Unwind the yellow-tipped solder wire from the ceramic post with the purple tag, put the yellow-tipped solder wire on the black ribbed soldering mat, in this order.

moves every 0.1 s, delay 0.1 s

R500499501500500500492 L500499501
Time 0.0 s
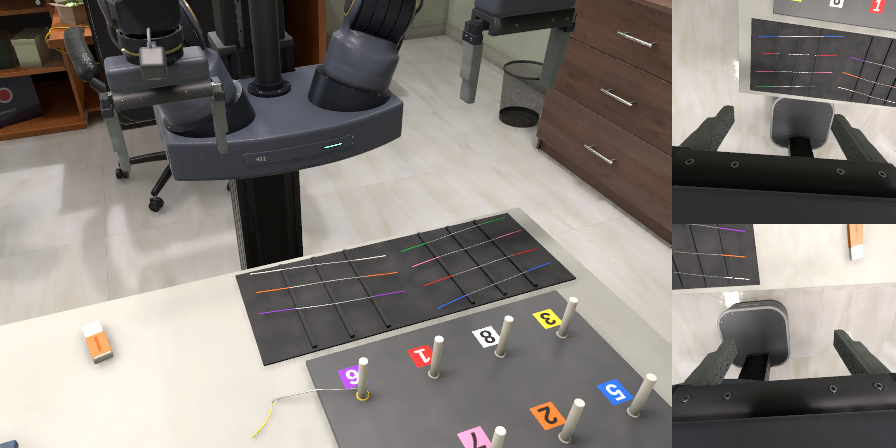C536 R447588409500600500407500464110e405492464 L553571420500600500407500464110e549497497

R504501495500497500500
R511503486500491500484
R519506474500484500500
R527508463500478500476
R531510457499474500500
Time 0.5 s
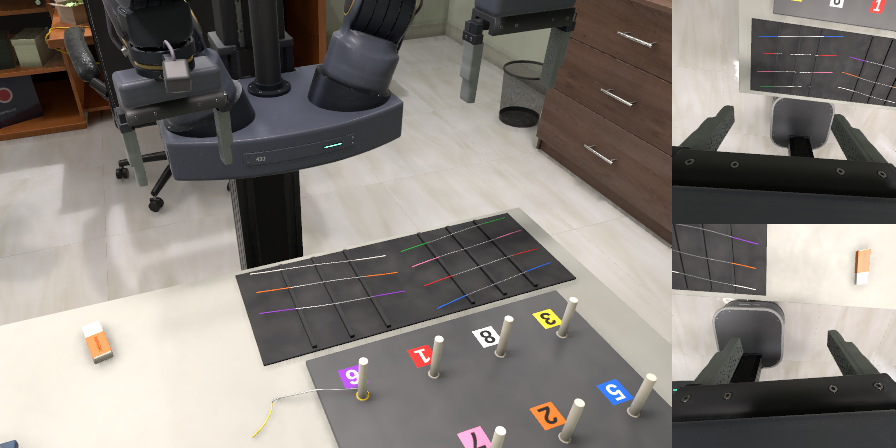C536 R452590401500600501414500449089e409494458 L553571420500600500407500464110e549497497

R532511456499473500492
R532513457499473500500
R532515457500473499492
R531517457500473499500
R531519457499473499492
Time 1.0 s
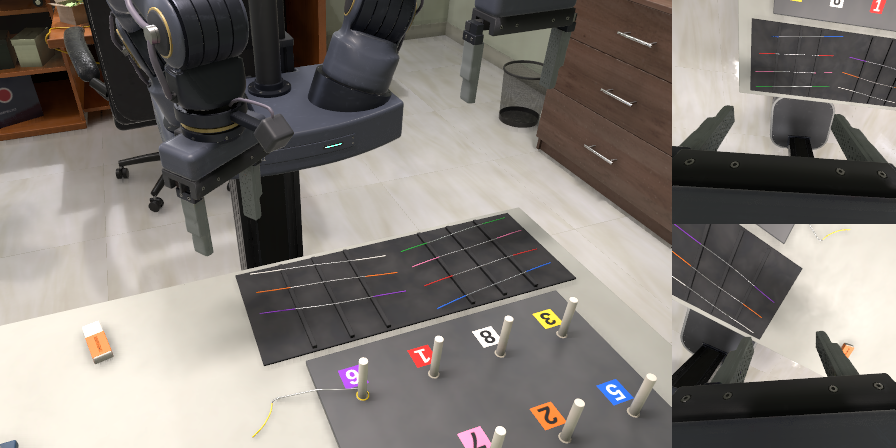C536 R469597378500600501448501415070e422504435 L553571420500600500407500464110e549497497

R530521458499473500500
R529523460499473500500
R526522465499476500500
R521520471499480499500
R515514479499485499500
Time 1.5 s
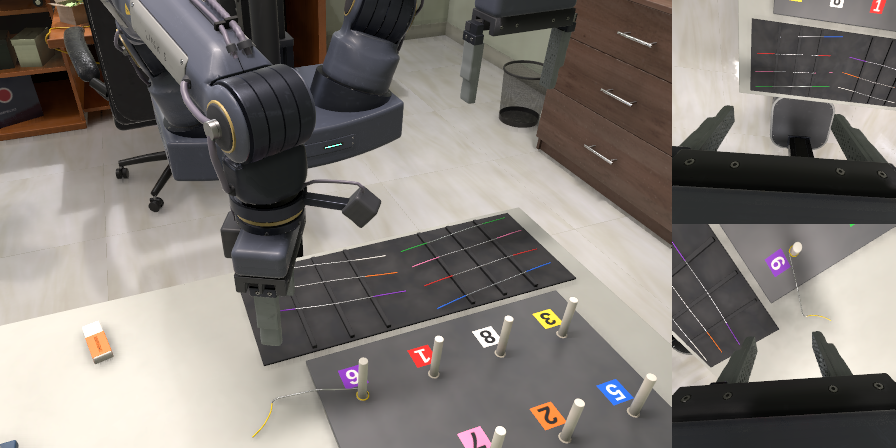C536 R483609357499600501491501400062e436525417 L553571420500600500407500464110e549496497

R510510486499490500500
R506505492499494500500
hold
hold
R500499501
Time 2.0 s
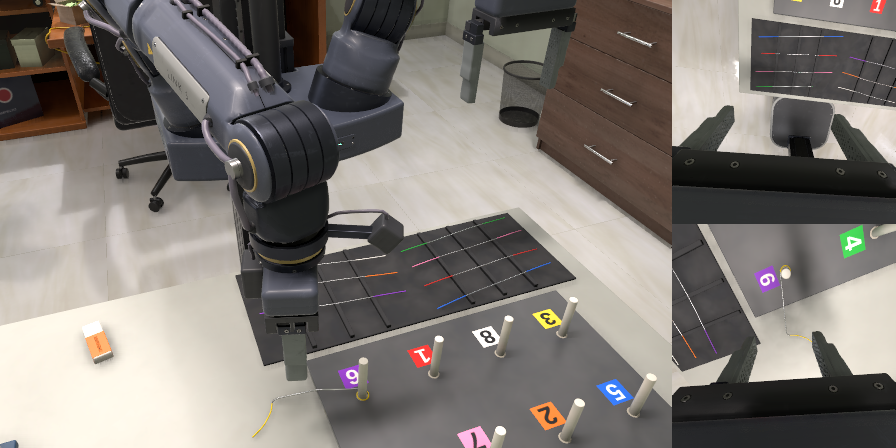C536 R487612351500600500505500400062e442534412 L553571420500600500407500464110e549496497

hold
R500499501500500500460
R500504501500500500460
R500512500499500500460
R499522500499500500467
R499528499
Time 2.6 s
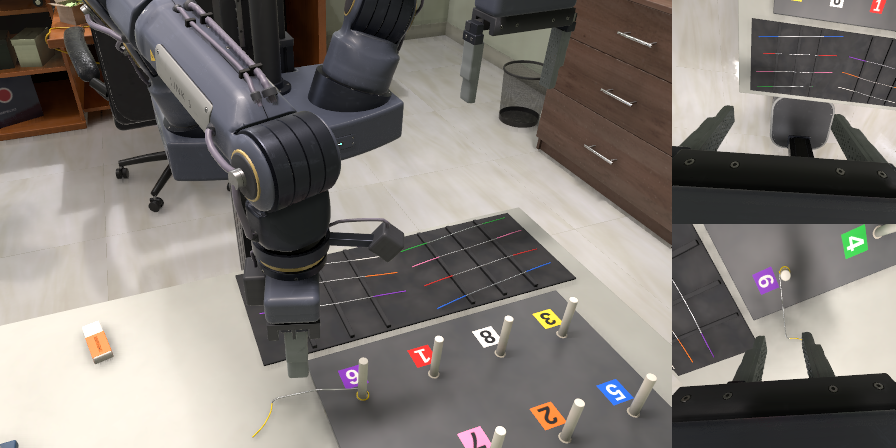C536 R488616351500600500505500400032e442535412 L553571420500600500407500464110e549496497

R500530500
R500528500
R500522501
R499517501
R500511501
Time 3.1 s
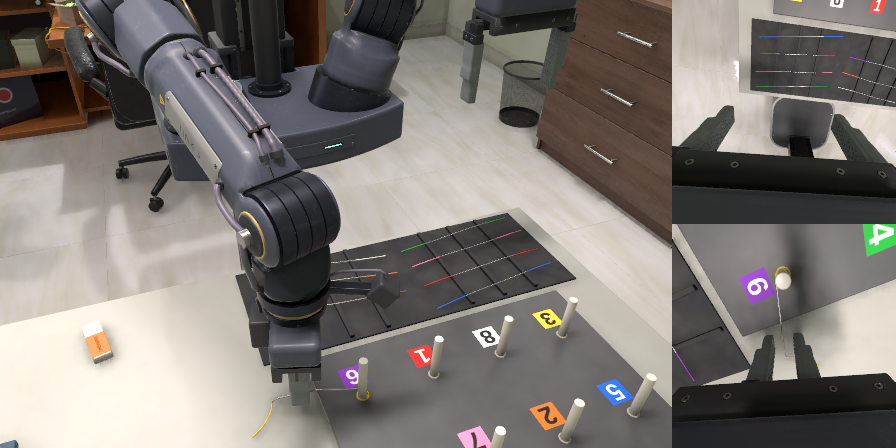C536 R488630351500600500505500400021e443541409 L553571420500600500407500464110e549496497

R500506501
R500502500
R499501501
hold
R499499501500500500479
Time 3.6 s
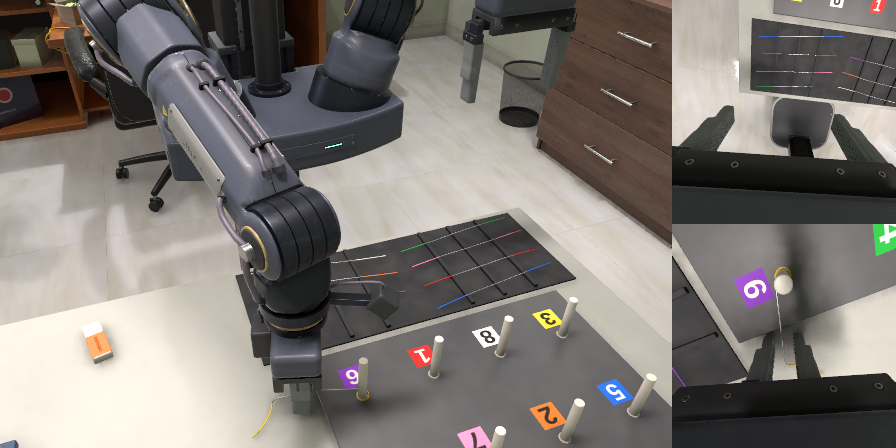C536 R488633351500600500505500400021e444543409 L553571420500600500407500464110e549496497

hold
hold
hold
hold
hold
hold
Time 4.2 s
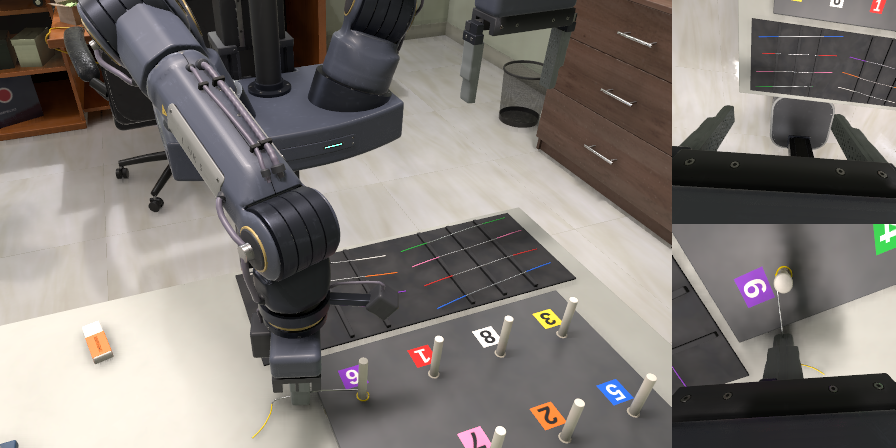C536 R488633351500600500505500400000e444543409 L553571420500600500407500464110e549496497

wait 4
R500498502
hold
hold
hold
R498495501
R495490501
R491489500
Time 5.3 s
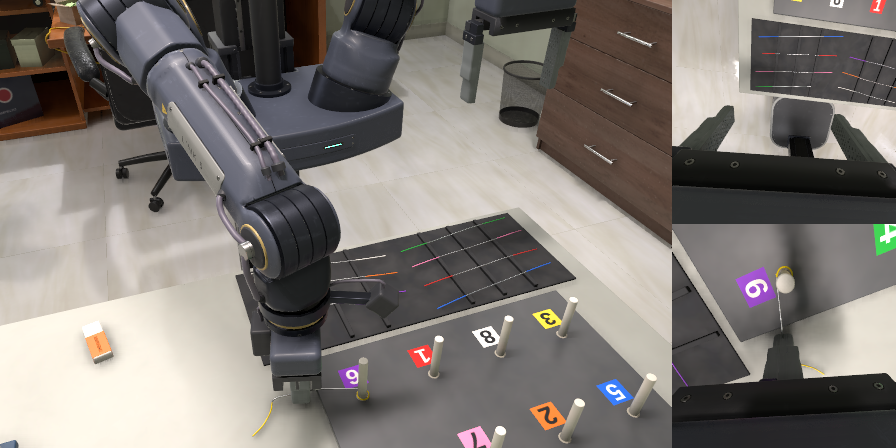C536 R487632351500600500505500400000e443543409 L553571420500600500407500464110e549496497

R486491500
R481494499
R478495499
R476496499
R476495499
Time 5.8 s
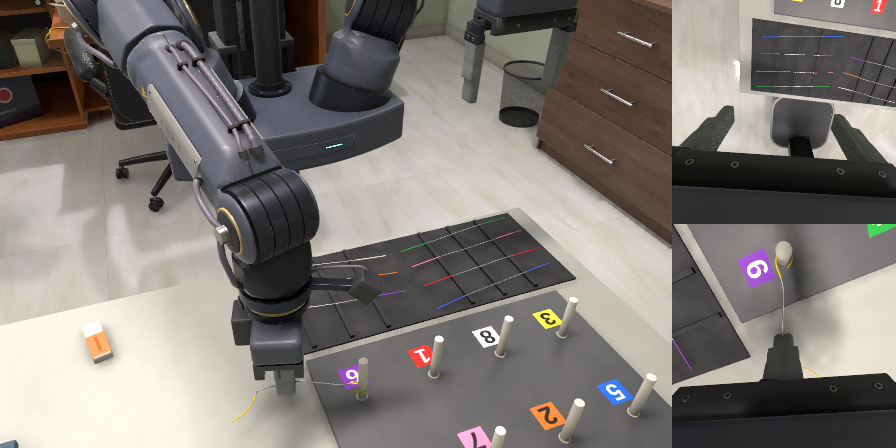C536 R483628351501600499505499400000e439538410 L553571420500600500407500464110e549496497

R476496499
R477496499
R484497500
R489497500
R494498500 L500500501
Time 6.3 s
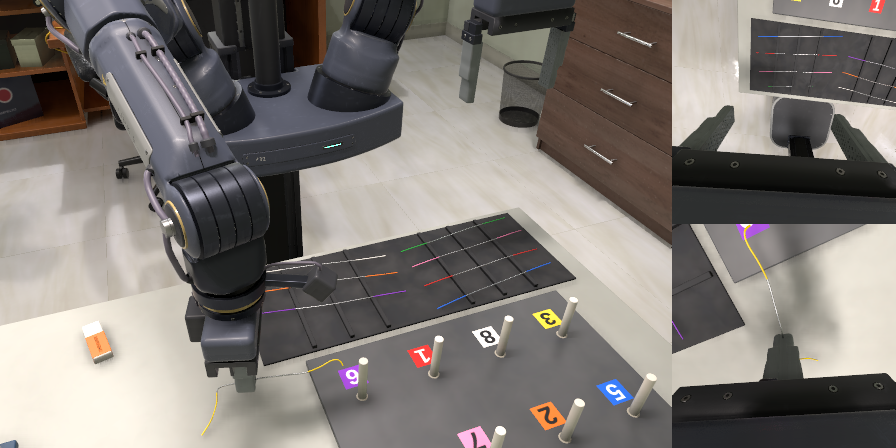C536 R472626350500600500505500400000e433535410 L553571420500600500407500464110e549496497

hold
hold
hold
R502491504500499500500
R505483508
R511476515
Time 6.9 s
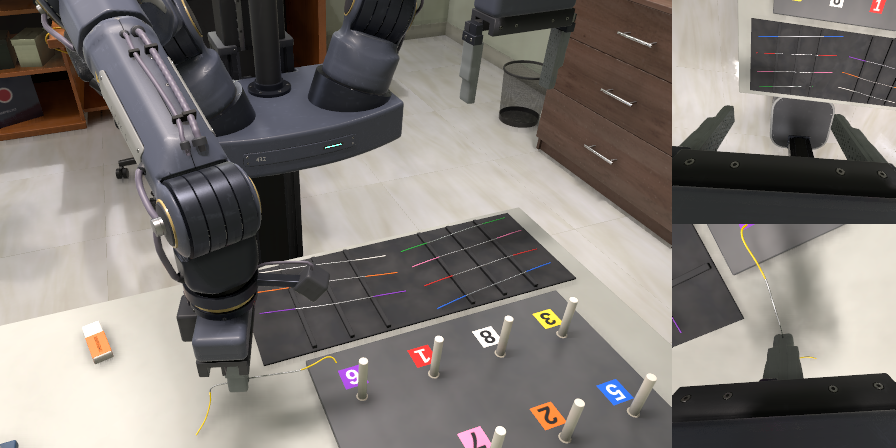C536 R471625350500600500505500400000e432534411 L553571420500600500407500464110e549496497

R516476521500499500500
R522482528
R526492533500499500500
R529499536501499500500
R529503536501499500500
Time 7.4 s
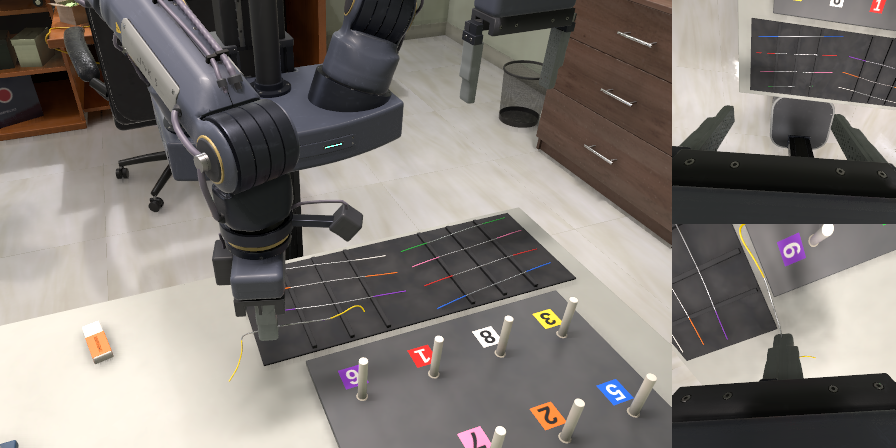C536 R480616361500600499507499400000e434525416 L553571420500600500407500464110e549496497

R525509533500499500500e510497504
R522515531
R514521524500499500500
R507524515
R502523508
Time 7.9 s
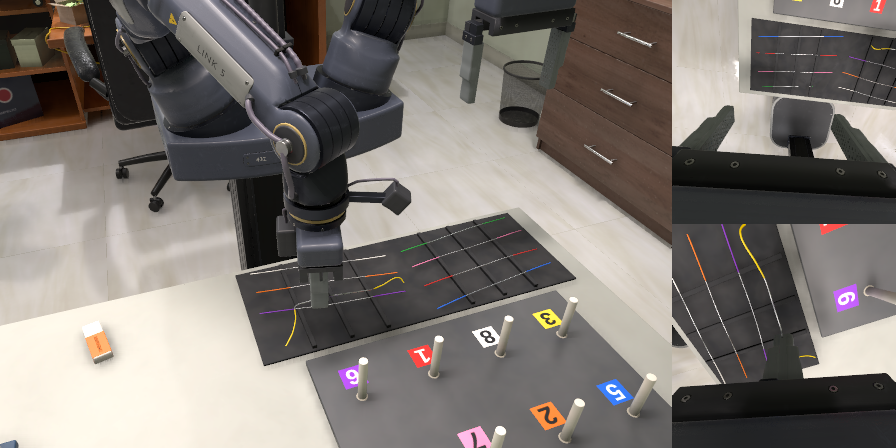C536 R493622377500600500508500400000e440523419 L553571420500600500407500464110e549497497

R500518505
R499512503
R499507502
hold
hold
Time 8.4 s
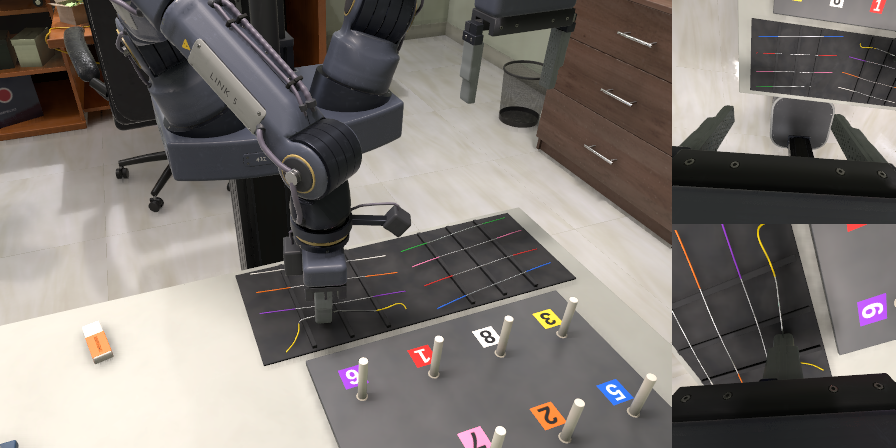C536 R494631380500600500509500400000e442526417 L553571420500600500407500464110e549497497

hold
hold
hold
hold
R500499501500500500512
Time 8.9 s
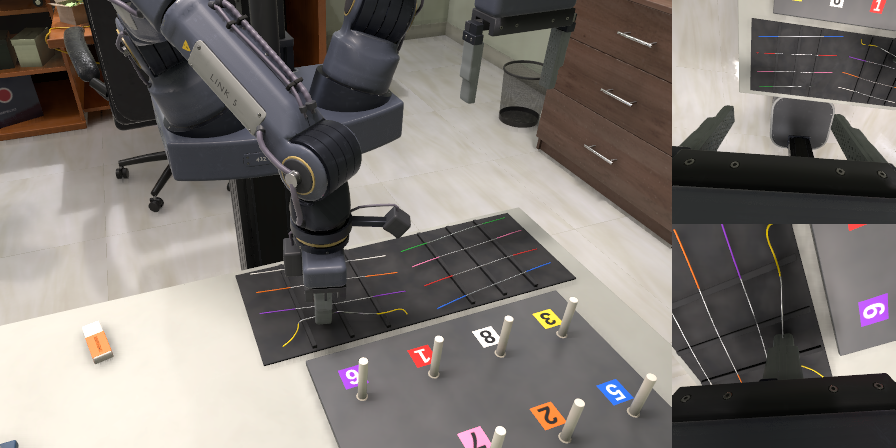C536 R494631380500600500509500400000e442526417 L553571420500600500407500464110e549497497

hold
hold
R499500501
R499499501
R499494501
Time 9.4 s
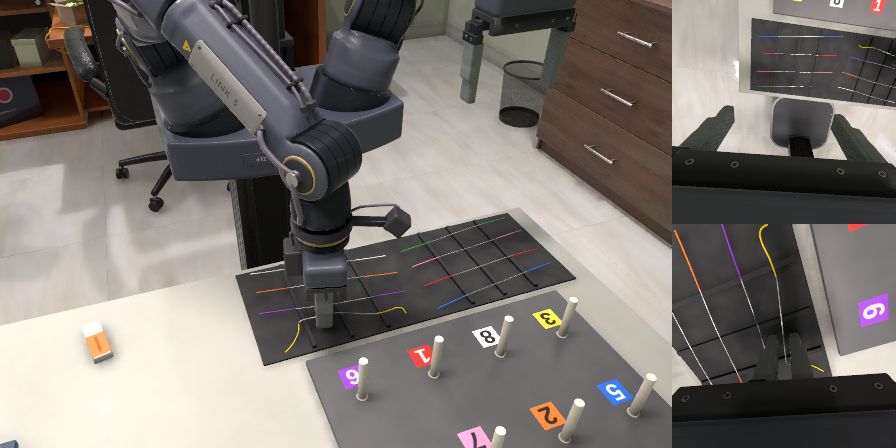C536 R494631380500600500509500400012e442526417 L553571420500600500407500464110e549497497

R500487501500500500526
R500476502
R499466503500500499537
R497458506
R496455510500500500536
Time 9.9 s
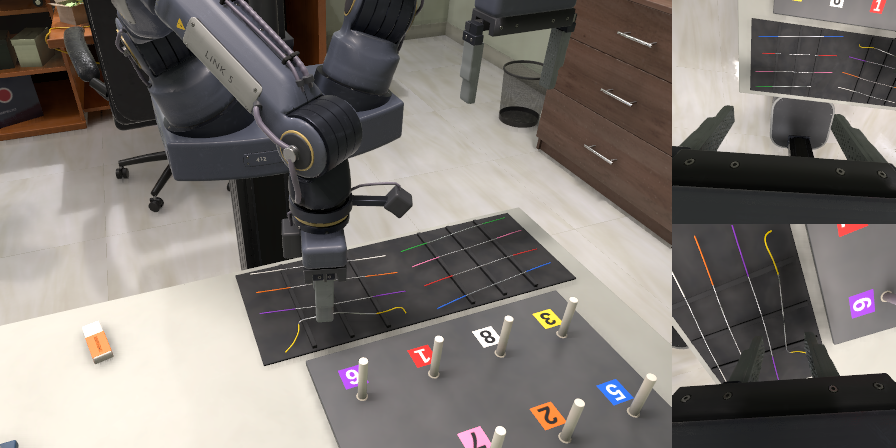C536 R494622380500600500509500400052e440521420 L553571420500600500407500464110e549497497

R495458513
R495462514
R496469511
R497476509
R498487505
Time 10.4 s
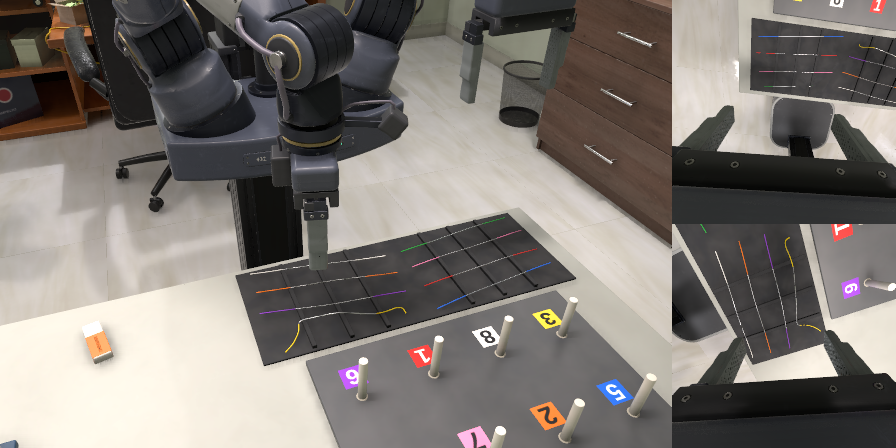C536 R492602386500600500509500400088e434510428 L553571420500600500407500464110e549497497

R498494503
R499499501
hold
hold
hold
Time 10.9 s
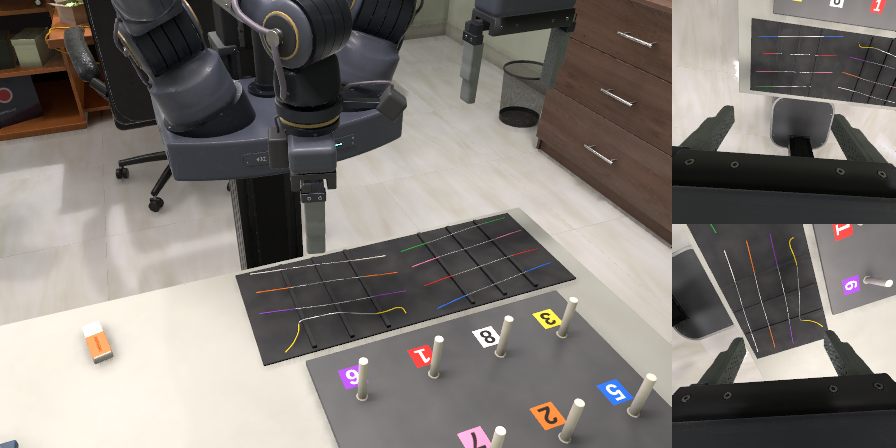C536 R491599387500600500509500400088e433509430 L553571420500600500407500464110e549497497

hold
hold
hold
hold
hold
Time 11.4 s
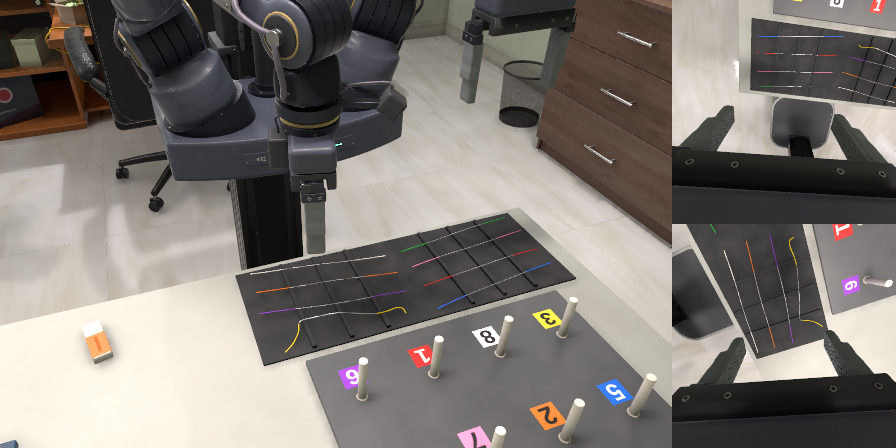C536 R491599387500600500508500400088e433509430 L553571420500600500407500464110e549497497

done
